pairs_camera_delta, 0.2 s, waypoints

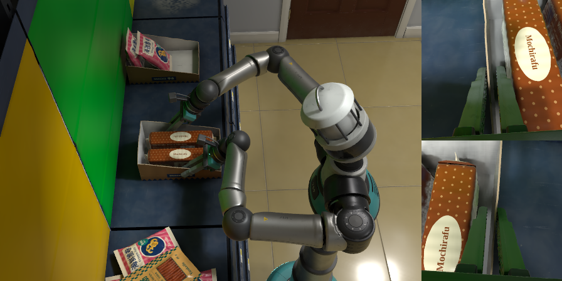R -140 -41 1739, -57 49 66, -2 -81 58, 12. L -82 99 1648, -72 41 56, -2 -81 58, 12. Camera 2643, -3 -58 -81

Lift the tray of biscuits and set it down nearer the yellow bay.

R: position x=+4 y=-7 z=-8 rotation rx=+0.1 ry=+0.4 rz=+0.3 | L: position x=+5 y=-7 z=-9 rotation rx=+0.0 ry=+0.2 rz=+0.1
